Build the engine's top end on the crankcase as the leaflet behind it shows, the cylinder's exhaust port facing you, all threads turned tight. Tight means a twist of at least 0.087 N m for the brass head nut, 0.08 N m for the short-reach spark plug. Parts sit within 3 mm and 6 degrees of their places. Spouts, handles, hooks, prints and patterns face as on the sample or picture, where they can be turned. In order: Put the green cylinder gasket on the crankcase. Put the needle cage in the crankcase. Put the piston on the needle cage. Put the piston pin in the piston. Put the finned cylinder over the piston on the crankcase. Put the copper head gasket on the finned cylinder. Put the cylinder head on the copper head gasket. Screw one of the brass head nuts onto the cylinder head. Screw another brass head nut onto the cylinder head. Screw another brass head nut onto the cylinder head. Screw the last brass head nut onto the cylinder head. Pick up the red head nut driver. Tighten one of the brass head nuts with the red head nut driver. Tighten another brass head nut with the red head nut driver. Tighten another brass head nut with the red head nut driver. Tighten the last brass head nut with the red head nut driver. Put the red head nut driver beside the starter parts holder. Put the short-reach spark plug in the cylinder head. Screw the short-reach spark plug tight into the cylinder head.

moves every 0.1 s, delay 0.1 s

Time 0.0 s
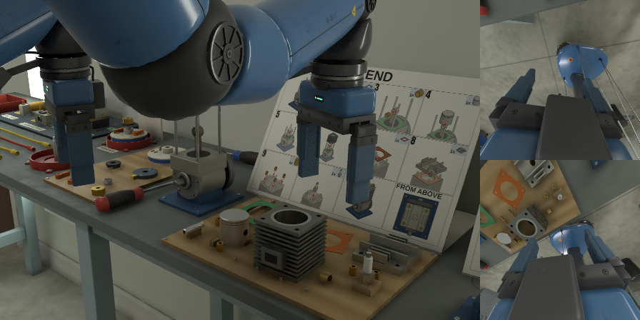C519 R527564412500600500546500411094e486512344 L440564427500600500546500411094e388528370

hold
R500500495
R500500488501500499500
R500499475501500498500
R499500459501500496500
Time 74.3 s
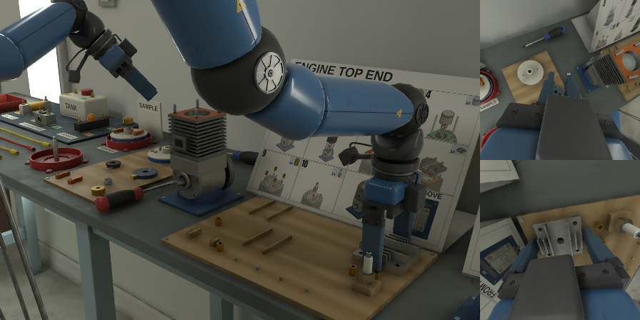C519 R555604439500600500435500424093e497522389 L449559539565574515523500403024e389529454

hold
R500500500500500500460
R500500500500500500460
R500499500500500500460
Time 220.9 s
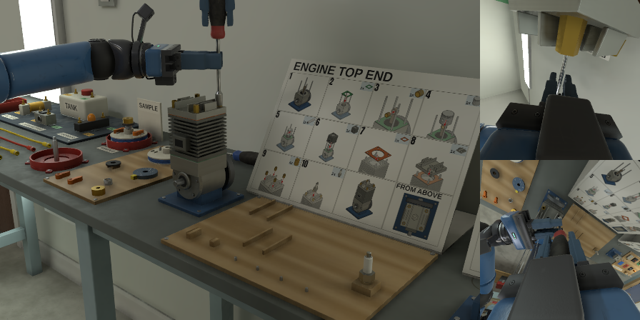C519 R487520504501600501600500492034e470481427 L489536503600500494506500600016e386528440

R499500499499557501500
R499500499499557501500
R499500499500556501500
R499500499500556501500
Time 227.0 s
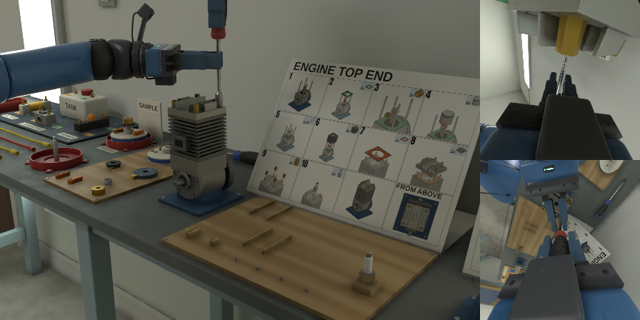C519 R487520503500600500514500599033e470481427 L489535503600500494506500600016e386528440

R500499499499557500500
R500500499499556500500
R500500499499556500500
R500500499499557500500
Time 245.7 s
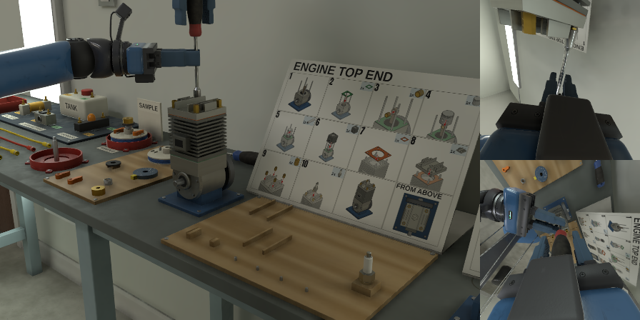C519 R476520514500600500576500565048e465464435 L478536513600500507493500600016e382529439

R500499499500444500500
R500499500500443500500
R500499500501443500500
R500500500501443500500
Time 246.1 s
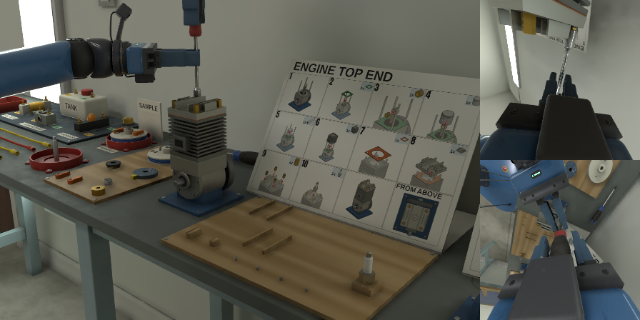C519 R476520513500600500500500600048e465464434 L478536513600500507493500600016e382529439

R500501500500444500500
R500500499500448500460
R500499499500468500460
R500500500500489500460
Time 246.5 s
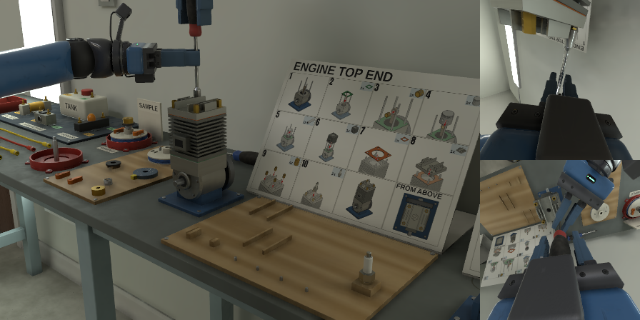C519 R476520513500600500426500567048e465466434 L478536513600500507493500600016e382529439

R500500500500498500500
hold
R500499500500500500463
hold
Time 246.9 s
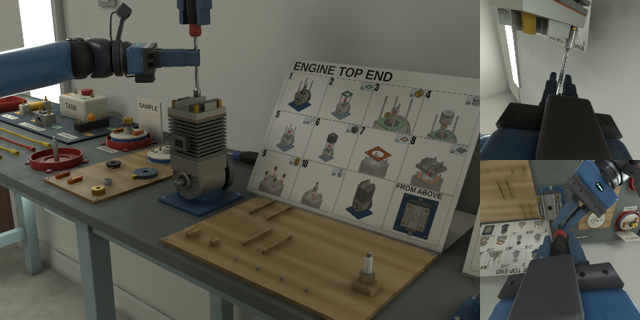C519 R476520513500600500419500559034e465466434 L478536513600500507493500600016e382529439

hold
R500499500500504500500
R500499499500524500500
R499500499500546500500
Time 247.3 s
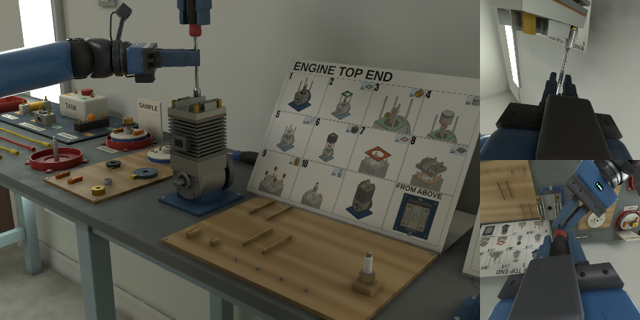C519 R476520514500600500421500561033e465465434 L478536513600500507493500600016e382529439

R499500499500555500500
R499500499500556500500
R500500500500556500500
R500500500499556500500
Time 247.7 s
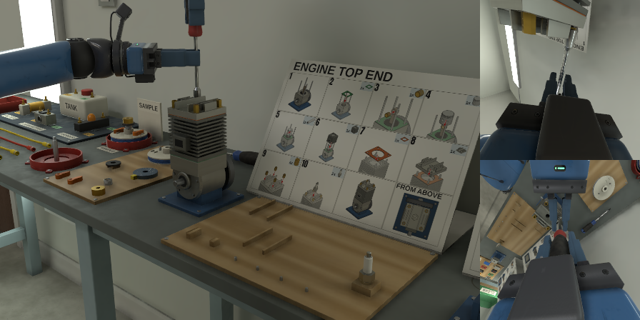C519 R476520513500600501485499599033e465466434 L478536513600500507493500600016e382529439

R500500499499557500500
R500500499500557500500
R499500499500556500500
R499500499500556501500
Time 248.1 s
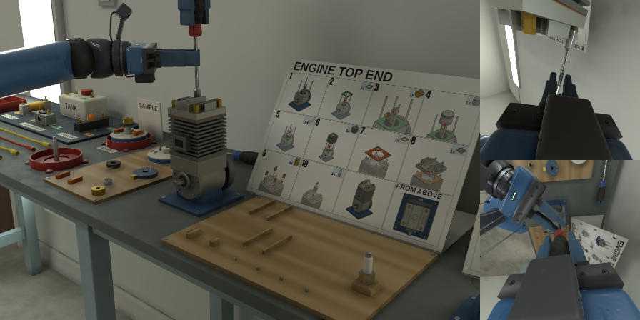C519 R476520514501600500566499575033e465465434 L478536513600500507493500600016e382529439

R499500499500556501500
R499500499500556501500
R499500499500557501500
R499500499500557501500
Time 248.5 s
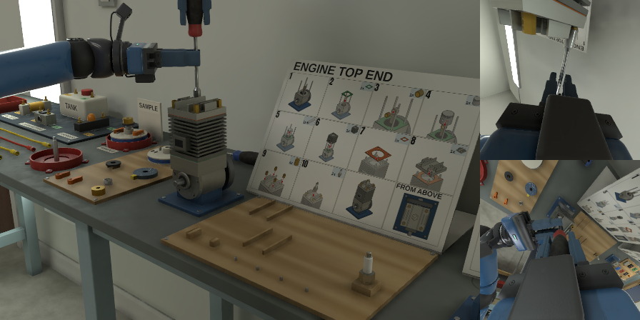C519 R476520513501600500599499511033e465465434 L478536513600500507493500600016e382529439

R499500500500556501500
R499500500500556501500
R499500500500557501500
R499500500500557501500
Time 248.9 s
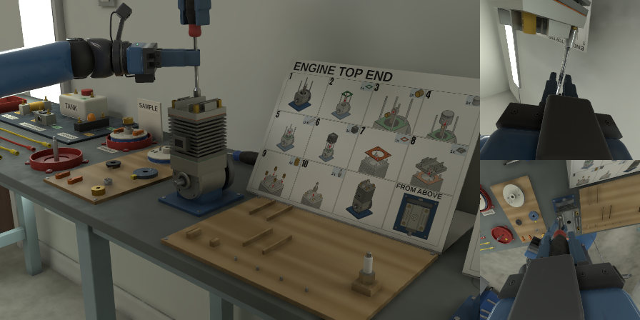C519 R476520513501600500565499424033e465465434 L478536513600500507493500600016e382529439

R499500500500556501500
R499500500501556501500
R499500500501557501500
R499500500501557501500
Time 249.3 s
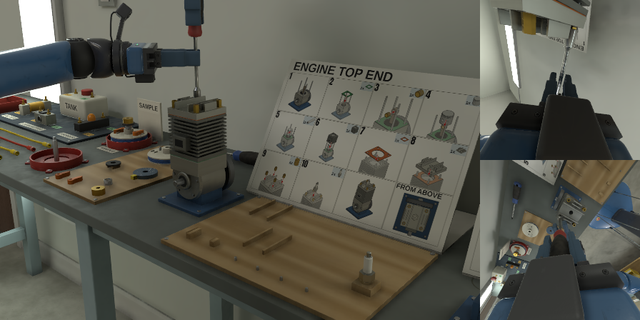C519 R476520513500600500484500401033e465465434 L478536513600500507493500600016e382529439

R499500500500557501500
R499500500500556501500
R500500500500556500500
R500500500500553500500
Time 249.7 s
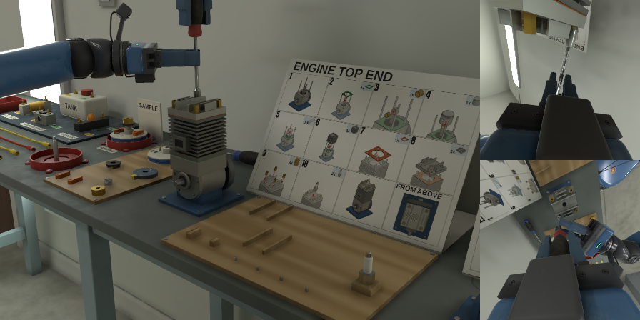C519 R476520513500600500415500448033e465465434 L478536513600500507493500600016e382529439

R500500500500533500500
hold
hold
hold
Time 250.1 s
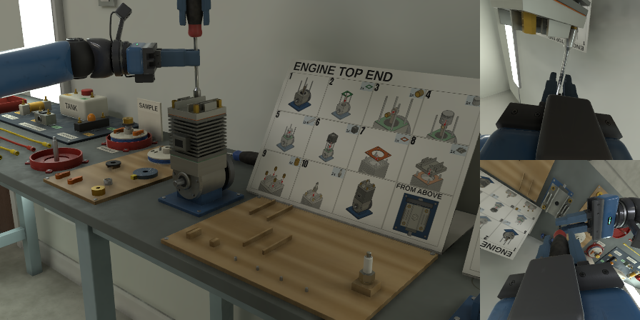C519 R476520513500600500400500496033e465465434 L478536513600500507493500600016e382529439

R500500500500500500515
hold
hold
hold
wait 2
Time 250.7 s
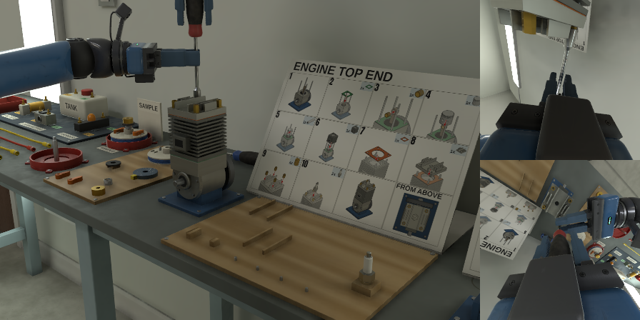C519 R476520513500600500400500496048e465465434 L478536513600500507493500600016e382529439

R499499499501487500500
R499499499500464500500
R500500500500449500500
R500499500500444500500
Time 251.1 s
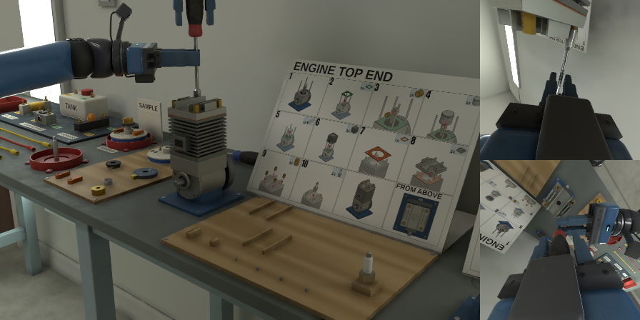C519 R476520513500600500404500471048e465466434 L478536513600500507493500600016e382529439

R500500500500444500500
R500500500500444500500
R500500499500443500500
R500499499500443500500
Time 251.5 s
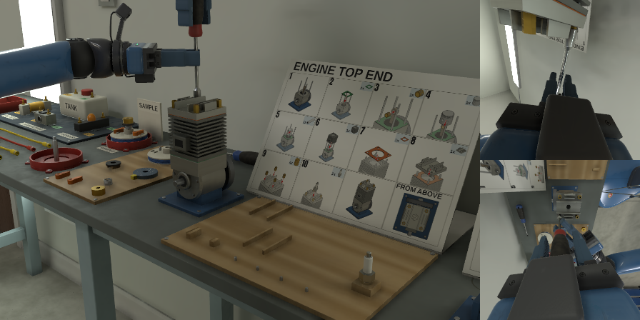C519 R476520514500600500459500409048e465465434 L478536513600500507493500600016e382529439

R500499500500444500500
R500500500500444500500
R500500500500443500500
R500500499500443500500
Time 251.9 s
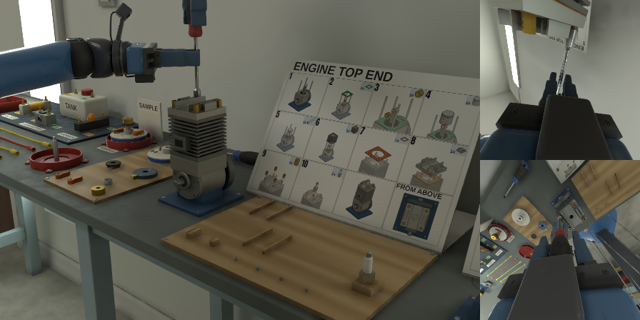C519 R476520513500600500542500409048e465465434 L478536513600500507493500600016e382529439

R500499499500443500500
R500500500500444500500
R500499500500444500500
R500499499500444500500
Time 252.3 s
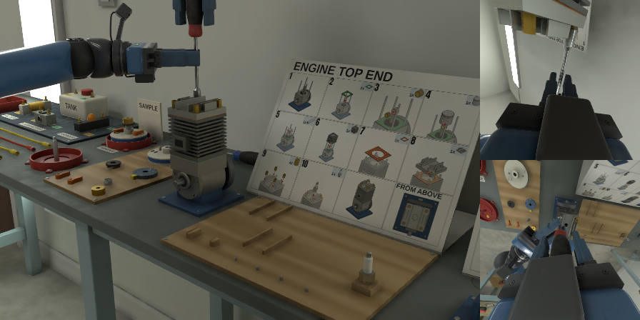C519 R476520513500600500597500474048e465465434 L478536513600500507493500600016e382529439

R500500499500443500500
R500500500500443500500
R499500500500444499500
R499499500500444499500
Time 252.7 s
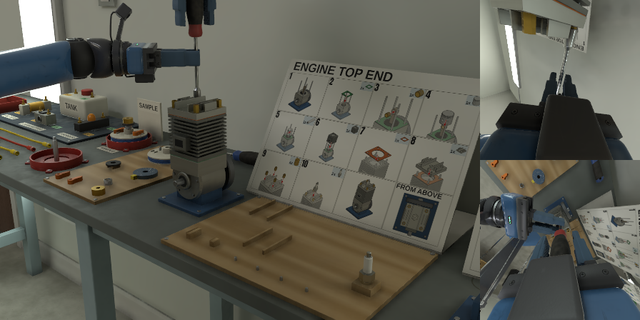C519 R476520513500600500582500557048e465465434 L478536513600500507493500600016e382529439

R500500500500443500500
R500499500500444500500
R500500500500444500500
R500500500500443500500
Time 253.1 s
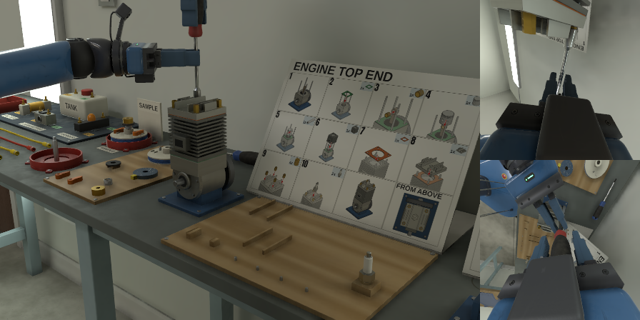C519 R476520513500600500511500599048e465465434 L478536513600500507493500600016e382529439

R500499500500443500500
R500499499500444500500
R500500499500457500460
R500500500500479500460
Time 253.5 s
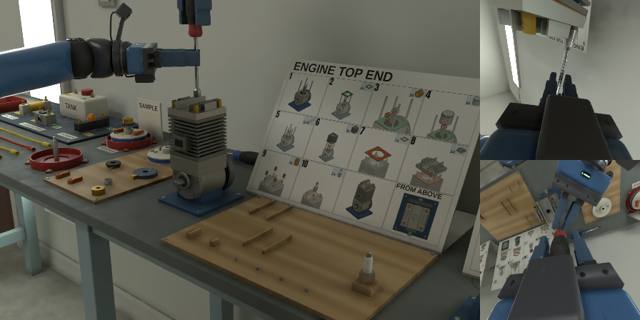C519 R476520513500600500431500573048e465465434 L478536513600500507493500600016e382529439

R500500500500495500460
R500499500500500500461
hold
hold
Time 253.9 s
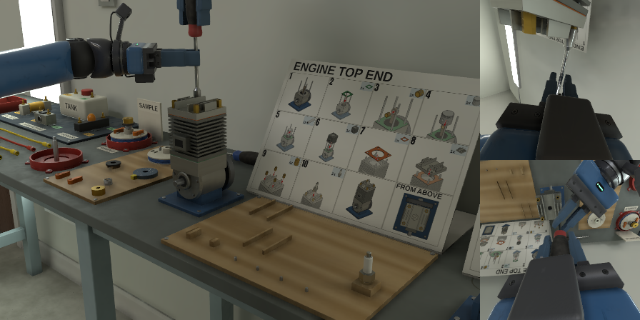C519 R476520513500600500419500559033e465465434 L478536513600500507493500600016e382529439

R500500499500513500500
R500500499500536500500
R500500500500551500500
R500500500500555500500
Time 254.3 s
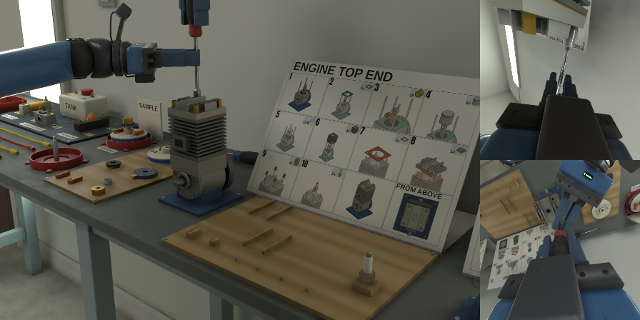C519 R476520513500600500445500584033e465466434 L478536513600500507493500600016e382529439

R499500499500557500500
R499500499500557500500
R500500500500556500500
R500500499500556500500
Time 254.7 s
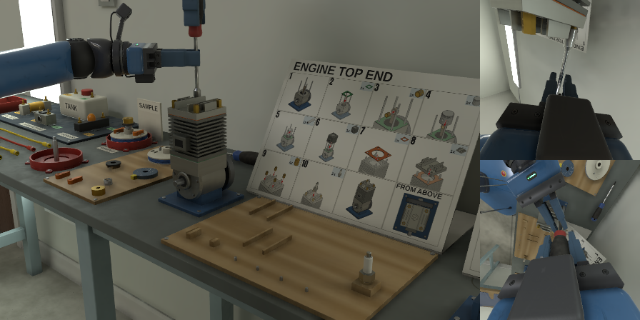C519 R476520514500600500528500596033e465466434 L478536513600500507493500600016e382529439

R500500499500557500500
R500500499500557500500
R499500499499556501500
R499500499499556501500
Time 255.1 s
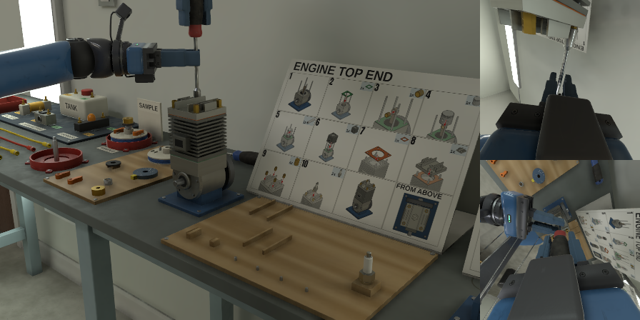C519 R476520513501600500591499541033e465466434 L478536513600500507493500600016e382529439

R499500499500557501500
R499500499500557500500
R499500499500556501500
R499500499500556501500
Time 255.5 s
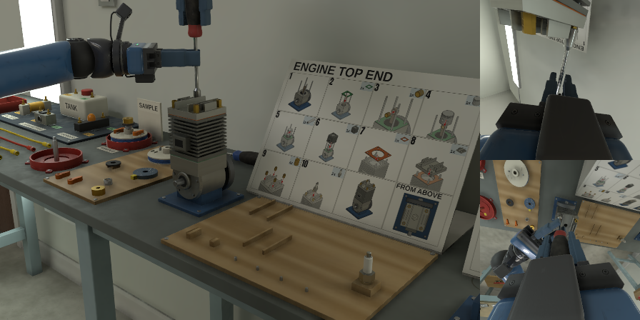C519 R476520513501600500595499468033e465465434 L478536513600500507493500600016e382529439

R499500500500557501500
R499500500500557501500
R499500500500556501500
R499500500500556501500
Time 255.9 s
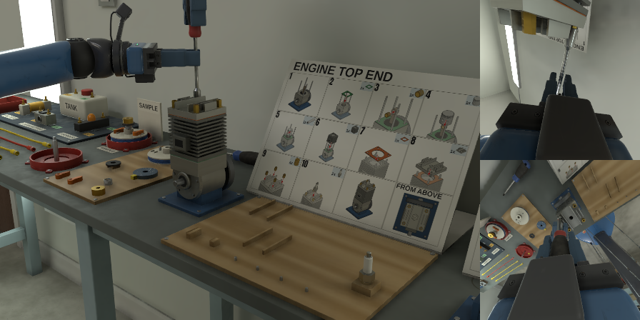C519 R476520513501600500527500404033e465465434 L478536513600500507493500600016e382529439

R499500500500557501500
R499500500500557501500
R499500500501556501500
R499500500501556500500
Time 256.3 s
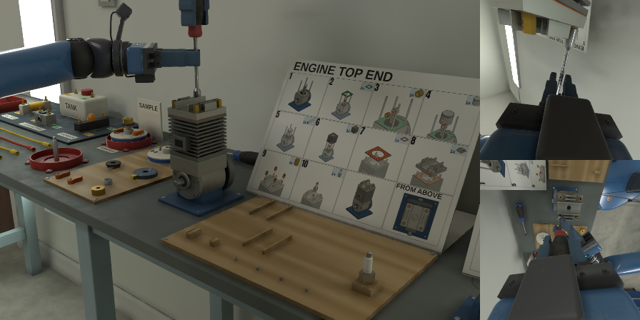C519 R476520513500600500444500417033e465464434 L478536513600500507493500600016e382529439

R499500500500557500500
R499500500500558500500
R499500500500546500500
R499500500500523500500
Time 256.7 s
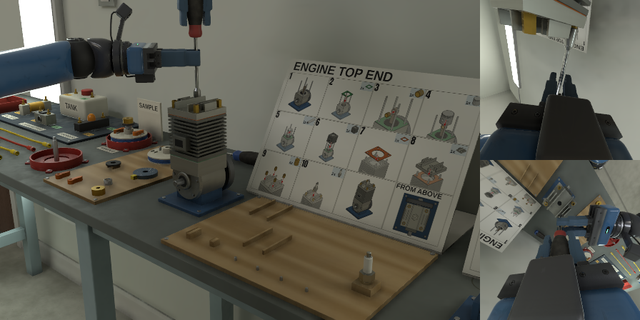C519 R476520513500600500401500484033e465465434 L478536513600500507493500600016e382529439

hold
hold
R499500500500502500532 L499499500500500500484
hold
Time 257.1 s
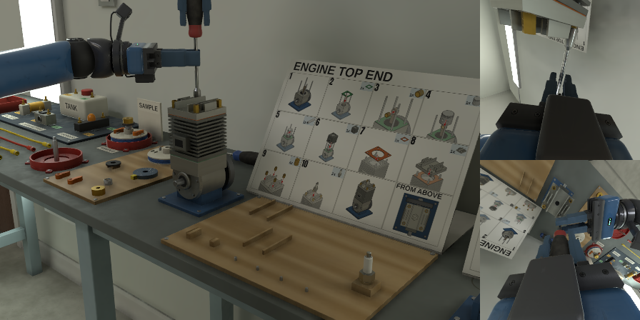C519 R476520513500600500400500494033e465466434 L478536513600500507493500600016e382529439

L500500500
hold
hold
R500500499500501500500
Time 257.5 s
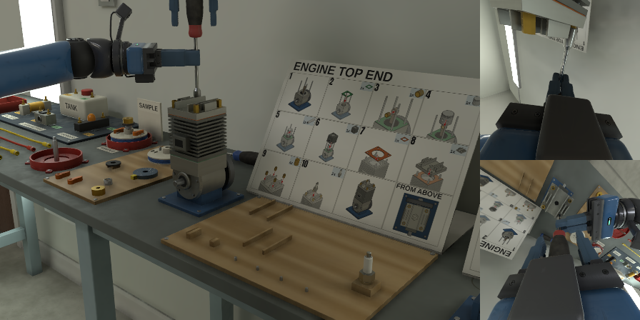C519 R475521514500600500400500496065e465465434 L478536514600500507493500600006e382529439

hold
hold
hold
R501496499504500499500
R501493497508500499500
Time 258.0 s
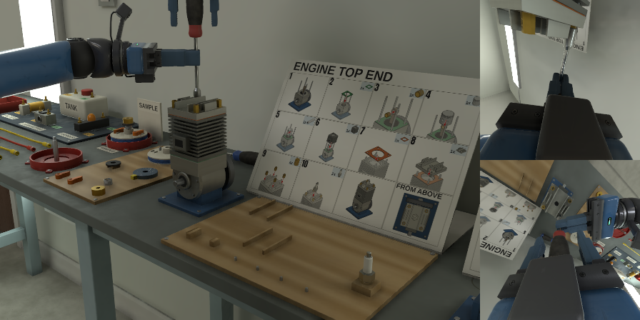C519 R476521513500600500400500496065e465466434 L478536514600501507493500600006e382529439

R501493491510500499500
R501495482510500498500
R502499475509499498500
R504502470508496498461 L500498499
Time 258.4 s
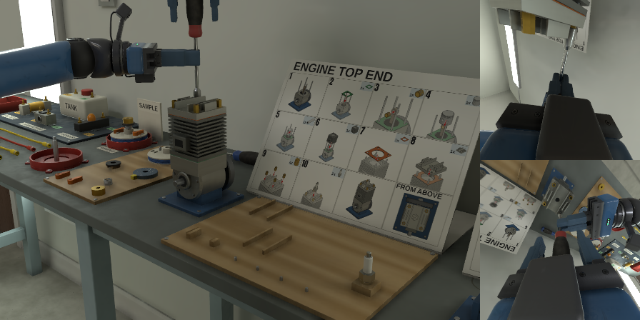C519 R476518510502599514400503497065e464485426 L478536514600501507493500600006e382529439

R512509461507487495500 L500492499
R520518455506477492500 L499486500500501500500
R527525456502469490500 L497482501501502501500
R531529458497464488500 L493483503504504503500
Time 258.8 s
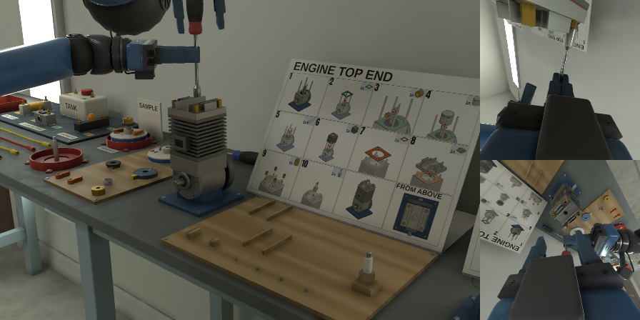C519 R481522494505596527403511478053e465506410 L478534514600501506494501600006e382529439

R531531459494461488500 L487492507507509506500
R530531461492461489500 L483501512509514509500
R531532462491461490500 L481508512511516511500
R532532461490461492500 L482514509513516512500
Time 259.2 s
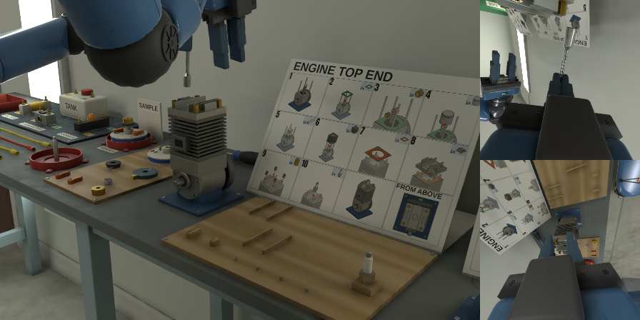C519 R495535475507597524434522429026e469517395 L473529516599510494507491599006e383526447

R531531460490460494500 L485520503515517513500
R531530459490460495500 L486524499516518513500
R531531459492460495500 L486527497515519513500
R530530460493460496500 L486528497515520512500
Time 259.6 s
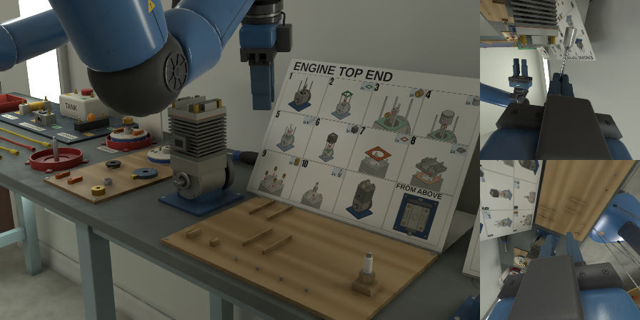C519 R509549458506599513489514402026e472522385 L465538519591532473536474590006e385520459

R530530460492460498500 L486528498515522510500
R530531461492460499500 L487529498514523509500
R530531461494459500500 L488532497516524508500
R530530461496460500500 L488535495518525507500
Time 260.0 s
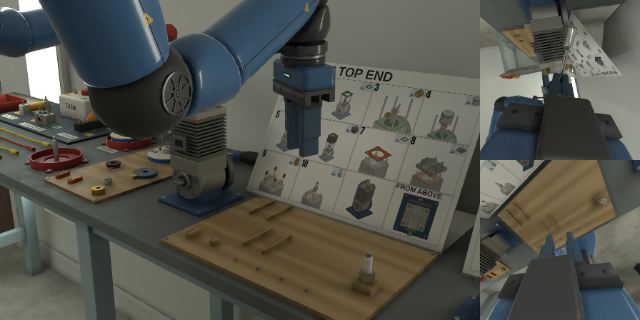C519 R522563441503600505548503412026e474525376 L459551518572553456567464565006e389513469

R530529462497461500500 L489537494520525507500
R527527464497463500500 L490538494521526507500
R523522470498469500500 L490538494520528506500
R518517478499476500500 L491538495519529506500
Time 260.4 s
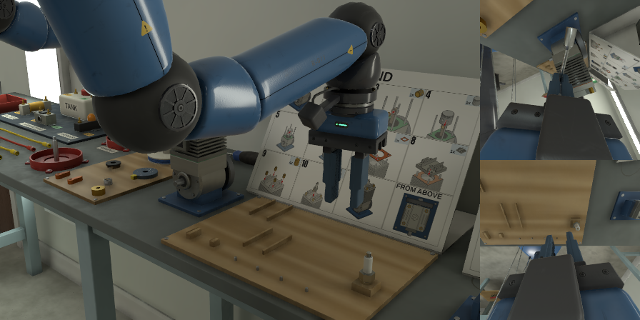C519 R535576424500600501589500454026e477526370 L454568515547574451588459523006e395509473

R512511486499484500500 L494537498521529506500
R506506492499490500500 L497536499523527506500
R502502496 L499534499524525506500
L501531500524524505500
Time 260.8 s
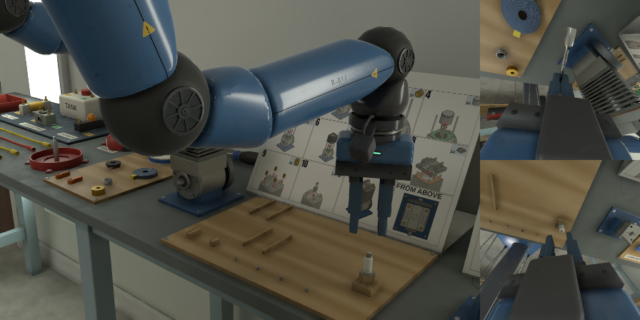C519 R541582417500600499598500479026e479526368 L452585514519591463590469471006e401508469

L502528500521521505500
R500499500 L502526500516516505500
L501523500510509504500
L501520500505504502500
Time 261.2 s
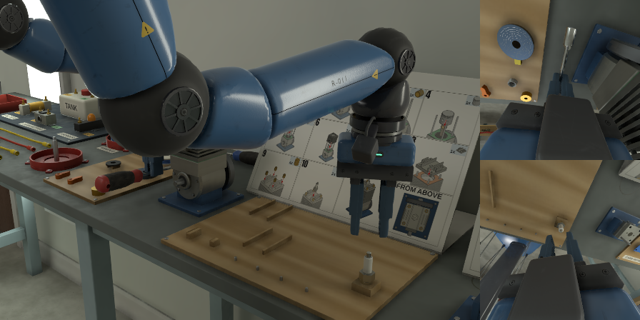C519 R541582416500600499598500480026e479526368 L452598514503599489577491437006e404513461

L501515500
L500510499500500500515
L499505499
hold
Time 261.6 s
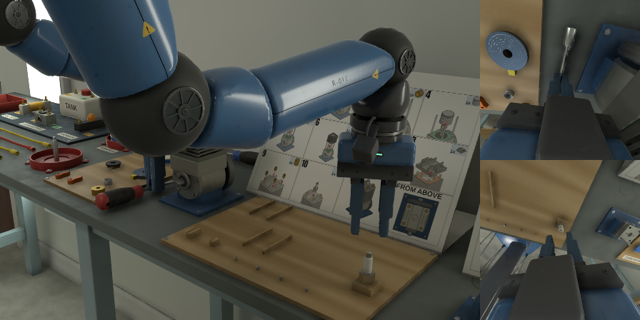C519 R541582417500600499598500480026e479526368 L453605514501600494575495434006e407511462

hold
hold
hold
hold
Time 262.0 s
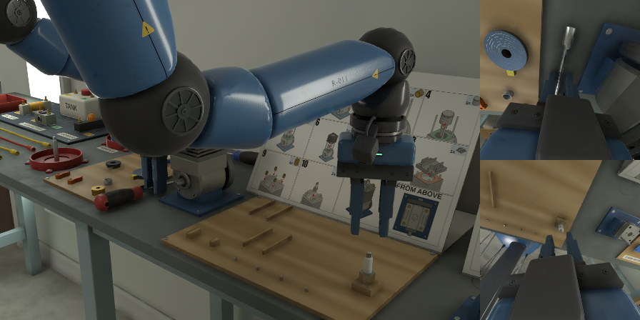C519 R541582417500600499598500480026e479526368 L452605514501600493575495434021e407511462

hold
R500505499
R501512499501500500500
R501518499
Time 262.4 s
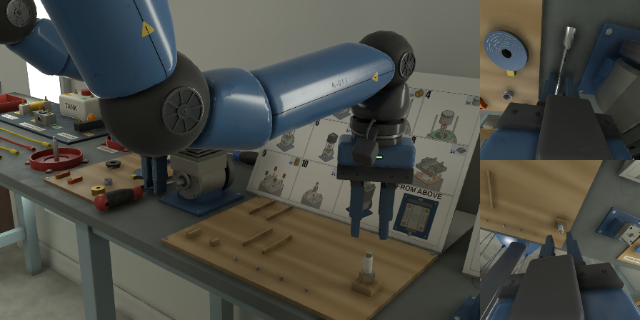C519 R541584417500600500598500480026e479526368 L452605514501600494575495434021e407511462

R501522499
R501521499
R500518500
R500514500
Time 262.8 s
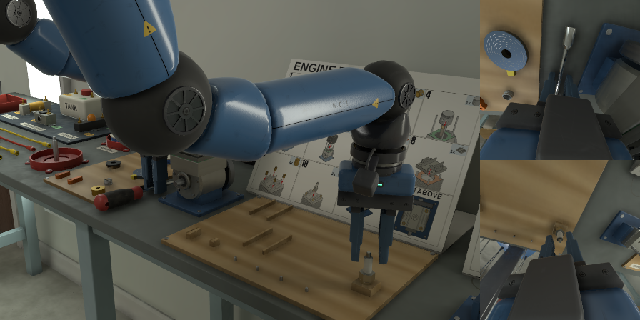C519 R542593416500600500598500480026e479526368 L452605514501600493575495434021e407511462

R500510500
R500505500
hold
hold
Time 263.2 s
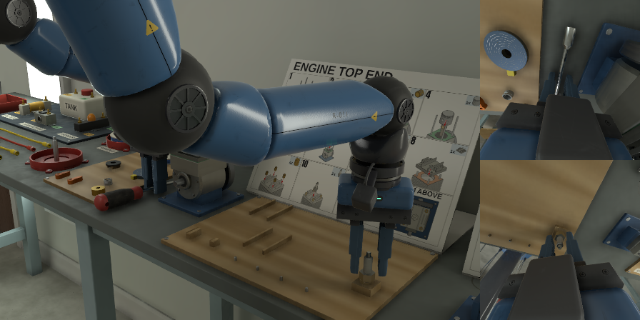C519 R542597416500600500598500480026e480526368 L452605514501600493575495434021e407511462

R499500499500500500474
hold
hold
R500499500
hold
